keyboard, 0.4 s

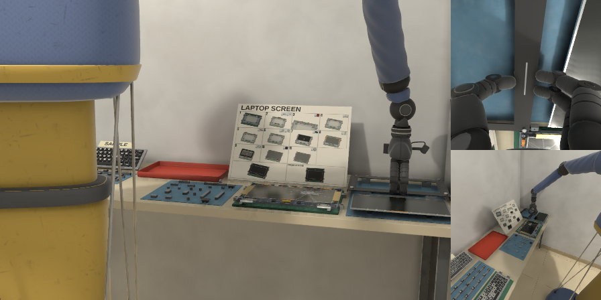R 544 431 1629, -1 100 0, -28 0 -96, 33, tips 0 -29 159, 15 26 160, -15 26 160. Base. Camera 442, 0 18 98, 100 0 0

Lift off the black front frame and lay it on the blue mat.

> f1 z9 thumb 0 -9 1 index 0 6 -1 middle 0 7 0
